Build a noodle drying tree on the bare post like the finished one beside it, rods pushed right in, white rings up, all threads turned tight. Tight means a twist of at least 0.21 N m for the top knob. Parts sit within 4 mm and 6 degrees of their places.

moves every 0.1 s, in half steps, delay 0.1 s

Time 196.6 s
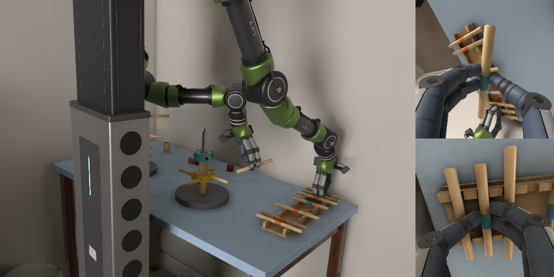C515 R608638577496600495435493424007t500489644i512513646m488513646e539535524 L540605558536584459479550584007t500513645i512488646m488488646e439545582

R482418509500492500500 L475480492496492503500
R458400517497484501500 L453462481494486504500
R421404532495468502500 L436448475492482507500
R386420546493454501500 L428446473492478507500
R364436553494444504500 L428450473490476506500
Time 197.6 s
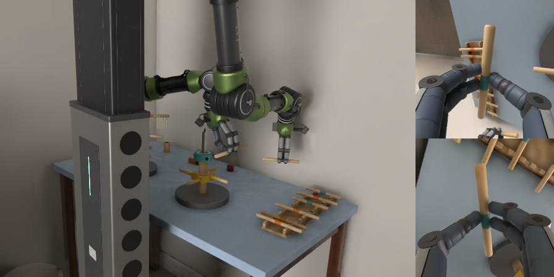C515 R569609593499599488490488401007t500488644i512512646m488512646e516544514 L518590550542582462454555570007t500513645i512488646m488488646e423545587

R356462560498424513500 L442504487494468504500
R359464559500424513500 L445510493496468504500
R359470550503424513500 L450514497496466507500
R359474537508424511500 L451514500496466509500t500492497i500509496
R359478519513424511500 L453512499496464509500
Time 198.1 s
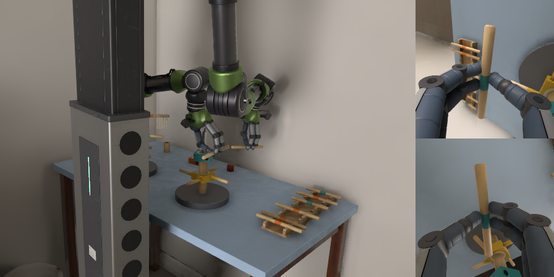C515 R538601605499599487545488411007t500488644i512512646m488512646e513543517 L506592548548583471437556554007t500513645i512488646m488488646e414543592

R363480506518424513500 L455508500496464509500
R374484498520426514500 L460506496497464510500
R389484498521428517500 L464506491497464510500
R409486504520432519500 L470508485497464510500
R429490507518438522500 L478512485499468506500
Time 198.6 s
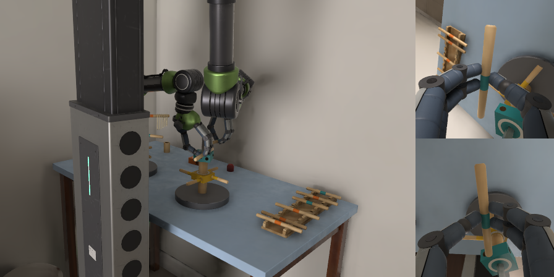C515 R510597607495600498586504448007t500488644i512512646m488512646e509544515 L497594548549585482421552533007t500513645i512489645m488488646e410542597

R446500505514450521500 L488520492500474504500
R462510497510464516500 L500526500499482502500
R475512492506478510500 L504520502499490502500
hold
L501502498500498500500
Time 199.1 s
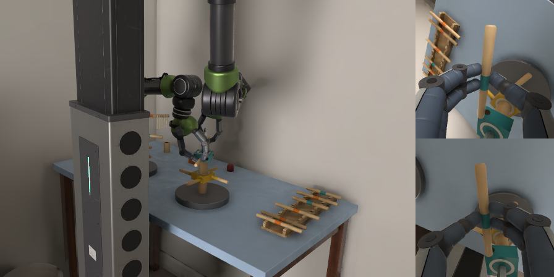C515 R500598607483598504596517478007t500488644i512512646m488512646e509544517 L495598548548587489415550519007t500513645i512489645m488488646e411542598

hold
hold
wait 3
L498500495
R499500497
hold
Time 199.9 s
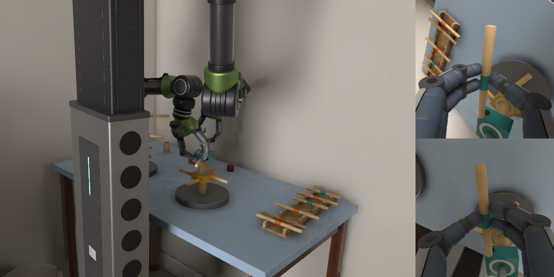C515 R500598607482598504596518478007t500488644i512512646m488512646e509544517 L495598547549587489415550519007t500513645i512489645m488488646e412542597

hold
hold
R500506496t500515493i500488495m500488495 L500506500t500486494i500512495m500513495
R499512493t500519490i500484493m500484493 L501514503t500482491i500516493m500516493
R497518492t500520489 L502520505t500481490i500516492m500516492
R496520489501500498500t500519490i500483493m500483493 L501524507i500517492m500517492
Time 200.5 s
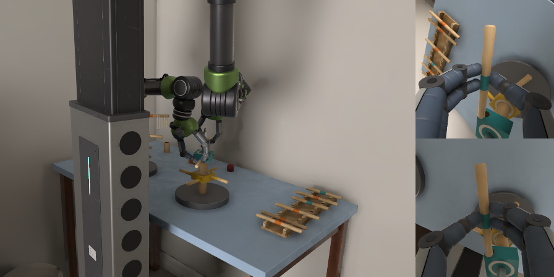C515 R500599607482598504596518479006t500489644i512512646m488512646e509544517 L496599547549587489415550519006t500512645i512489645m488489646e412542597

R496520489 L501522507503498499500t500481491
R495518487 L500520509
R497512487 L502512510
R497506487 L502506510
R498500490 L501502507500500500500
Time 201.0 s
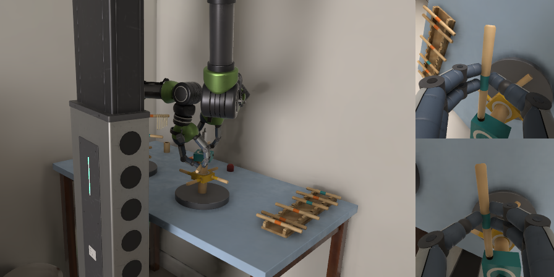C515 R500603605483598504596517479006t500490643i512512646m488512646e508544515 L496604550549587491415550519006t500512644i512489645m488489646e411542597

R498498490 L502500505
R496498491502498501500 L502498505
R494500490 L504498504500498500500
R491500491500494500500 L506500505500494500500
R489498490500490500500 L509500504500490500500
